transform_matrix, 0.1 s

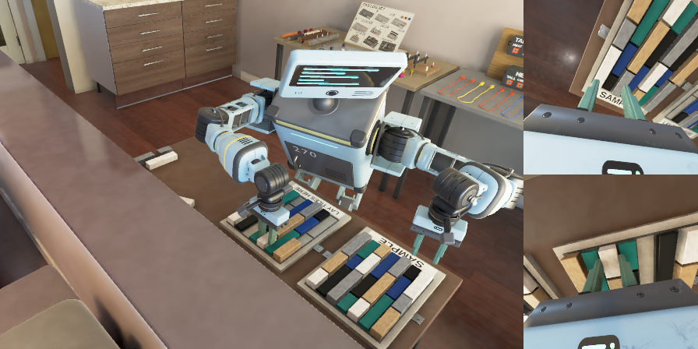R 542 24 41, -1 0 -100, -28 -96 0, 27. L 475 433 141, 0 -1 -100, 0 -100 1, 40. Base. Camera 1289 375 842, -73 -37 -58, -49 87 6
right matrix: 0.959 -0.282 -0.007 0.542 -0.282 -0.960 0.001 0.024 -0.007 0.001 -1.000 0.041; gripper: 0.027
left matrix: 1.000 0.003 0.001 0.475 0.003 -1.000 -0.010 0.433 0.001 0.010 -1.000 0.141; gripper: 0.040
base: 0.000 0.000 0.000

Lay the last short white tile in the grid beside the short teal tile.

right matrix: 0.959 -0.282 -0.007 0.544 -0.282 -0.959 0.001 0.024 -0.007 0.001 -1.000 0.040; gripper: 0.040
